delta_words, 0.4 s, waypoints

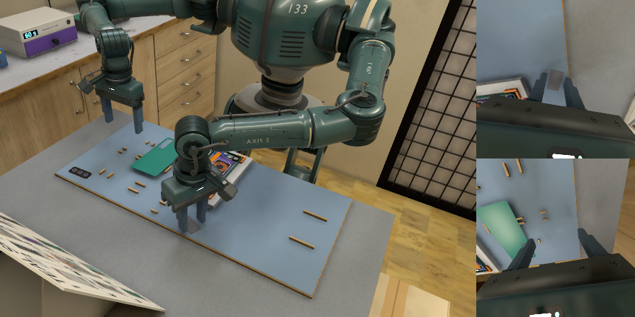R -251 546 827, 0 100 0, -90 0 44, 84. L -50 589 543, 0 100 0, -77 0 -64, 34. Base. Camera 616, 5 61 79, 100 -8 0

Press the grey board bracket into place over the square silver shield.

R right 0 L down 8 tipaway 0
